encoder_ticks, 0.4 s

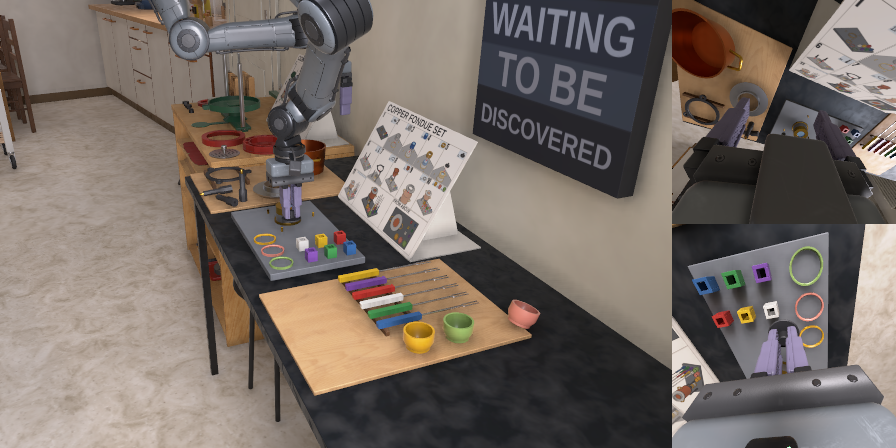R joints 24 54 -89 107 -37 -47 40, 188 -245 105, 0 0 -100, -98 21 0, 13. L joints 15 -9 -28 83 -4 -100 34, 463 -6 261, 0 0 -100, 0 -100 0, 94. Torso joints 647. Base. Camera -426 -1326 633, 51 75 -41, 83 -56 1
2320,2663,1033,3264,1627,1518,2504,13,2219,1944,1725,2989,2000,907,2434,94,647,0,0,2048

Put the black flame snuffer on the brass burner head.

2361,2456,1102,3173,1404,1464,2676,7,2218,1943,1725,2988,2000,908,2433,94,648,0,0,2048
